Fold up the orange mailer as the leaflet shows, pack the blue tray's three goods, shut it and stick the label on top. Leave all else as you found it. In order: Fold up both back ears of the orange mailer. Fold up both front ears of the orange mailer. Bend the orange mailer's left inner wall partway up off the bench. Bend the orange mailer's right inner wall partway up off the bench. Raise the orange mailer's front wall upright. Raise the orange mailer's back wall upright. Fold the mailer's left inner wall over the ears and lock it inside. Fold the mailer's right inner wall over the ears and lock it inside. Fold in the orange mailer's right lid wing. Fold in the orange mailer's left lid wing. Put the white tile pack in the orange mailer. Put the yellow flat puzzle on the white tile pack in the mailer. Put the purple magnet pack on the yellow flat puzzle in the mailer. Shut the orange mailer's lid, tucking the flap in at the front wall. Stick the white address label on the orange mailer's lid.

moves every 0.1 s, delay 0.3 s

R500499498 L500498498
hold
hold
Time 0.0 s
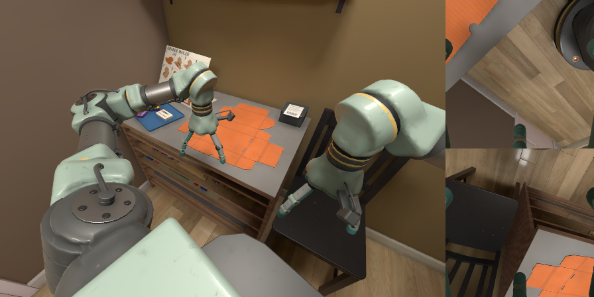C543 R555595303500600500428500569142t500418647i571541647m429541647e609551261 L487607362500600500573500431142t500582647i571459647m429459647e420564348 E544543

L500499499
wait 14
Rt500501500i499500500m501500500 Lt500499500i499501500m501501500
Rt500509500i492496500m508496500 Lt500491500i492505500m508505500
Rt500512500i490494500m510494500 Lt500488500i490506500m510506500
Rt500511500i491494500m509494500 Lt500489500i490506500m510506500
Rt500508499i491495499m509495499 Lt500492500i491505500m509505500
Rt500506500i491495500m509495500 Lt500494500i490505500m510505500
Rt500505500i491495500m509495500 Lt500495500i490505500m510505500
Rt500506500i490494500m510494500 Lt500495500i490505500m510505500
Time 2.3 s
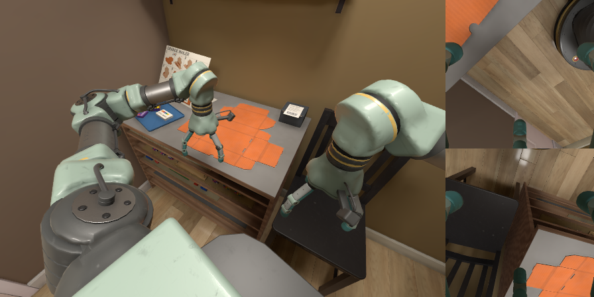C543 R555595303500600500428500569125t500429647i561535647m439535647e609551261 L487607362500600500573500431126t500571647i561465647m439465647e420564348 E544543

Rt500507500i490494500m510494500 Lt500493500i490506500m510506500
Rt500508500i490494500m510494500 Lt500492500i490506500m510506500
Rt500508500i490494499m510494499 Lt500492499i490506499m510506499
Rt500508500i490494495m510494495 Lt500492500i490506495m510506495
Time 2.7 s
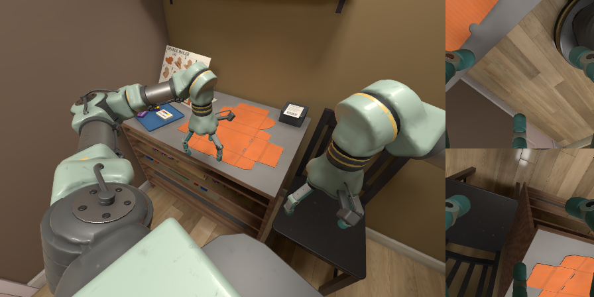C543 R555595303500600500428500569102t500438647i549529647m451529647e609551261 L487607362500600500573500431102t500563647i549471647m451471647e420564348 E544543

Rt500508500i490494491m510494491 Lt500492500i490506491m510506491
Rt500508500i489494487m511494487 Lt500491500i489506487m511506487
Rt500511495i496498494m504498494 Lt500489496i496502494m504502494
Rt500512492i496498494m504498494 Lt500488492i497502494m503502494
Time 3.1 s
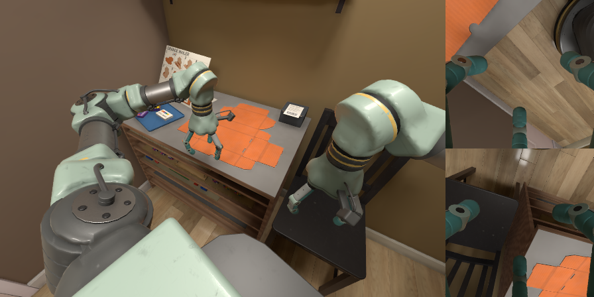C543 R555595303500600500428500569080t500446647i539522646m461522646e609551261 L487607362500600500573500431080t500554646i538478646m462478646e420564348 E544543

Rt500512489 Lt500488489i499501497m501501497
Rt500509492i498499498m502499498 Lt500490491i499501499m501501499
Rt500510497i491494495m509494495 Lt500489497i490506495m510506495
Rt500497503i500500499m500500499 Lt500502503i500500499m500500499
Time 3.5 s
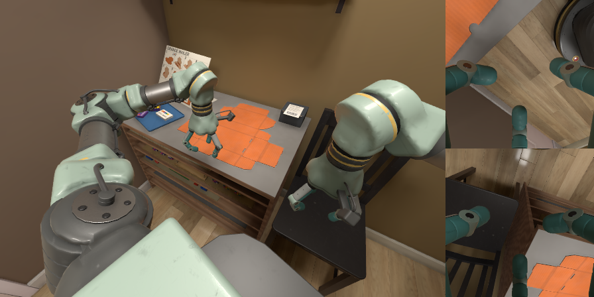C543 R555595303500600500428500569055t500461641i529517634m471517634e609551261 L487607362500600500573500431055t500539641i529483634m471483634e420564348 E544543

Rt500499499i501501500m499501500 Lt500501499i501500500m499500500
Rt500498497 Lt500502496
Ri502501501m498501501
Rt500501497
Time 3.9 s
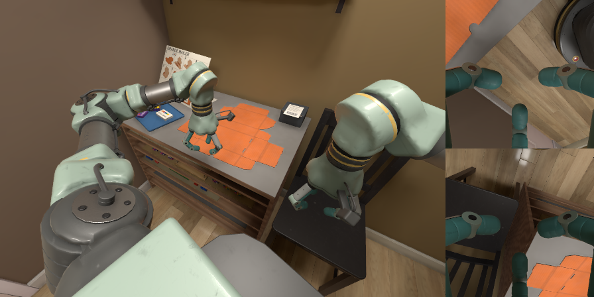C543 R555595303500600500428500569043t500467638i524514631m476514631e609551261 L487607362500600500573500431042t500532638i524486631m476486631e420564348 E544543

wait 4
R500498498 L500497497
R500497497
L500497497
hold
hold
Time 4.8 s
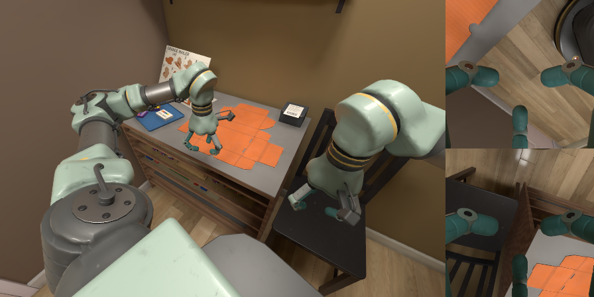C543 R555595303500600500428500569048t500468633i527516632m473516632e609551260 L487607362500600500573500431047t500532633i528484633m472484633e420564348 E544543

hold
R500497499 L500496499
R500491499e499492501 L500490499e502493501
R500481499e499483501 L500481498e502484501
R500472498e499474501 L500471498e502475501
R500466498e499469501 L500466498e502471501
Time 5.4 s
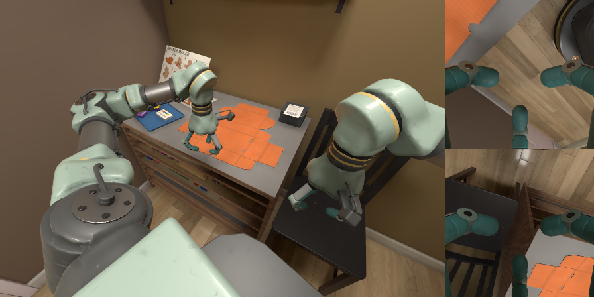C543 R555595302500600500428500569048t500468633i527516632m473516632e609551260 L487607362500600500573500431047t500532633i528484633m472484633e420564348 E544543

R500466498e499469500 L500466498e502470501
R500471498e499473501 L500471499e502474501
R500474498e499475501 L500473499e502475501
R500478499e500478501 L500477499e501477500
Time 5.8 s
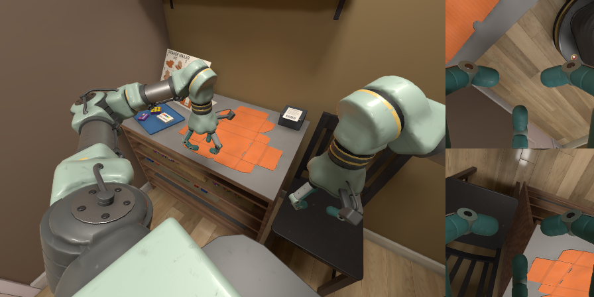C543 R555593302500600500428500569048t500468633i527516632m473516632e609549260 L487605362500600500573500431047t500532633i528484633m472484633e421562348 E544543

R500484499e500484501 L500484498e500482500
Re499491501 L500492498
hold
hold
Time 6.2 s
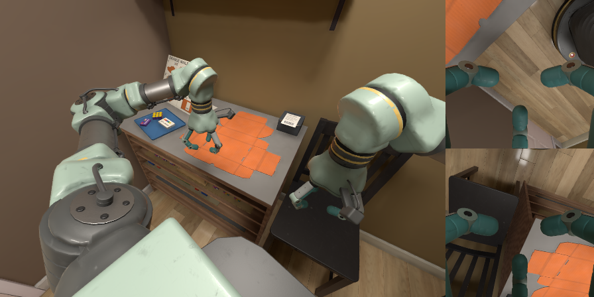C543 R555594302500600500428500569048t500468633i527516632m473516632e609550260 L487606362500600500573500431047t500532633i528484633m472484633e420563348 E544543

hold
hold
hold
hold
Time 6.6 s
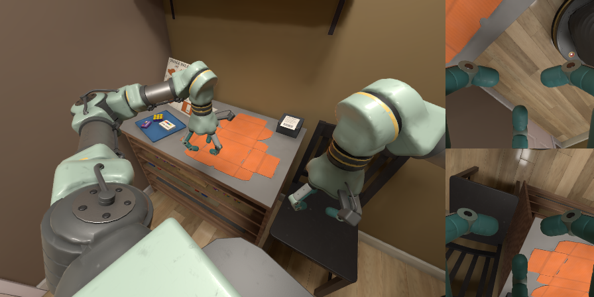C543 R555594302500600500428500569048t500468633i527516632m473516632e609550260 L487607362500600500573500431047t500532633i528484633m472484633e420564348 E544543

L501498498
R500499498 L502499497500501499500
L504500496499503499500
L506502495498504498500e501498501
L509503493498506497500e504500502
L512503492497507495500e502502501
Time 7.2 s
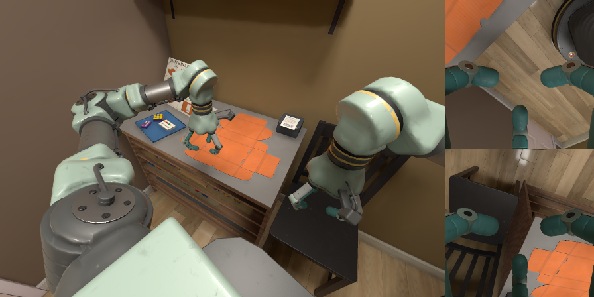C543 R555594302500600500428500569048t500468633i527516632m473516632e609550260 L487606362500600500572500431047t500532633i528484633m472484633e421564348 E544543

L514504490497509494500e505503502
L516504488496510493500e505503502
L519505486495510492500e504504502
L522506483494511491500e506504503
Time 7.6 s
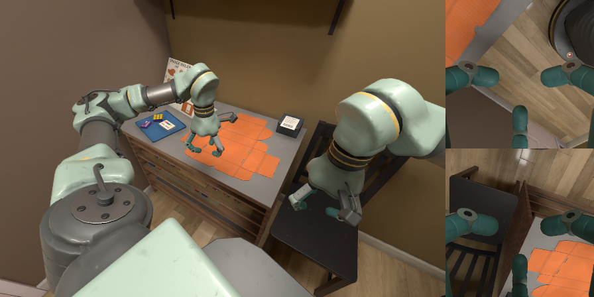C543 R555595302500600500428500569048t500468633i527516632m473516632e609551260 L490608360503600497568496427047t500532633i528484633m472484633e421564348 E544543

L525506481493512489500e507505503
L527505479492512488500e506505503
L529503476491512486500e508507503
L531502473490512485500e507506503
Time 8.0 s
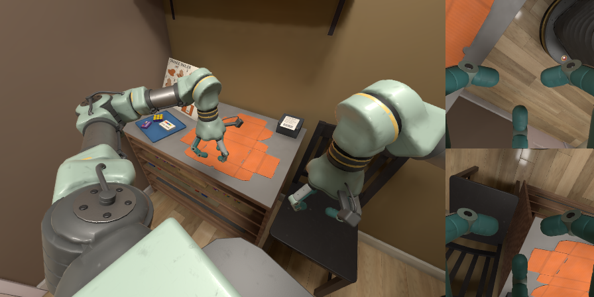C543 R555595302500600500428500569048t500468633i527516632m473516632e609551260 L498611355512599490557485419047t500532633i528484633m472484633e423566349 E544543

L534500470489512483500e507507503
L536498468488511481500e508506503
L538495467487509480500e507507503
L538491467486507479500e509508503
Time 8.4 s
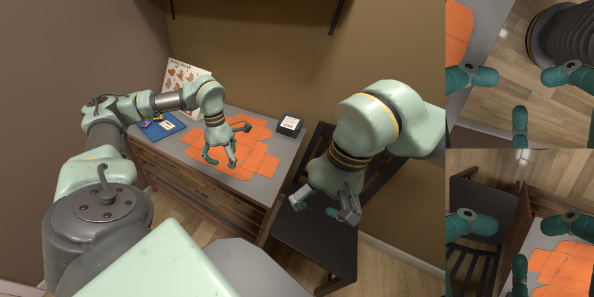C543 R555595302500600500428500569048t500468633i527516632m473516632e609551260 L506612349523595479543470415047t500532633i528484633m472484633e424567350 E544543

L539488467485505478500e509508503
L540484468484503477500e510508503
L541480469484500477500e510508503
L541477473483497477500e509511502
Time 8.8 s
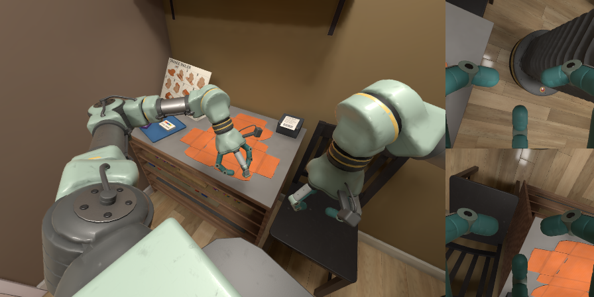C543 R555595302500600500428500569048t500468633i527516632m473516632e609551260 L521611337542581460522448417048t500532633i528484633m472484633e427570351 E544543

L541475477482494477500e510510502
L541473483481491478500e510511502
L540473490481488479500e510510502
L539474498481485481500e511511502
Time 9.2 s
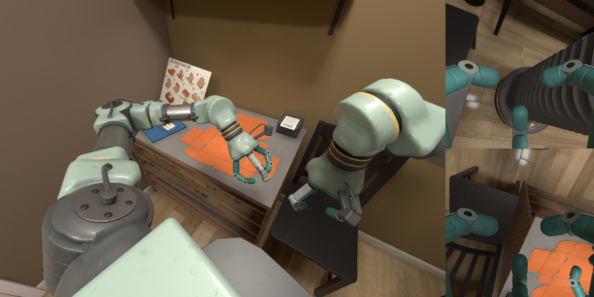C543 R555595302500600500428500569048t500468633i527516632m473516632e609551260 L534605328558562448507432427048t500532633i528484633m472484633e429572352 E544543

L538477505481482483500e511511502
L536482513481479486500e511511502
L534488521481476489500e510513501
L531497527481474493500e511513501
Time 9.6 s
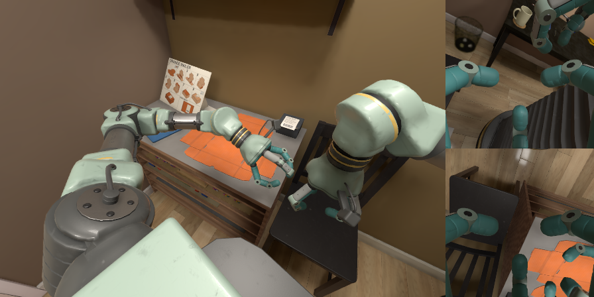C543 R555595302500600500428500569048t500468633i527516632m473516632e609551260 L549595324579530446496416446048t500532633i528484633m472484633e433576353 E544543

L527506532482472497500e511512501
L522516536483471502500
L517527538484470506500
L512536539485469510500e512512500
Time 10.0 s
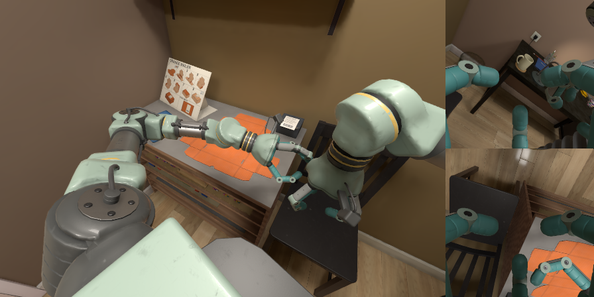C543 R555595302500600500428500569048t500468633i527516632m473516632e609551260 L561591332593510466497406465048t500532633i528484633m472484633e436579353 E544543

L508542540484469513500e514513500
L506545543482468515500
L505543547477467515500
L505537550471466513500
